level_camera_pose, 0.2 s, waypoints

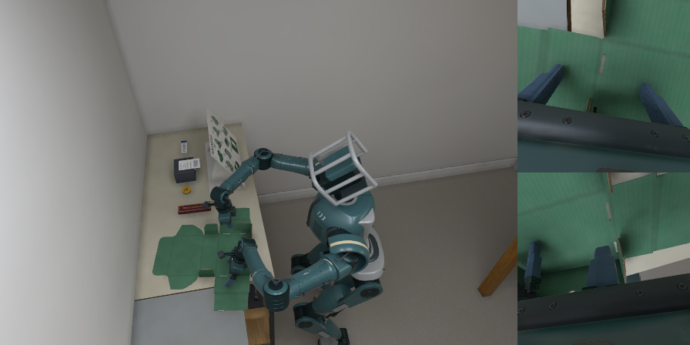R -184 1372 1057, 13 99 0, 2 0 100, 0. L -184 1444 857, -43 90 -3, 4 5 100, 109. Base. Camera 1464, -3 70 71, 100 4 0
R454843514513599500502500600000 L454861464457590497504505600109 B500500500

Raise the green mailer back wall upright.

R439846511497600500502500600000 L454867464456589493502508600110
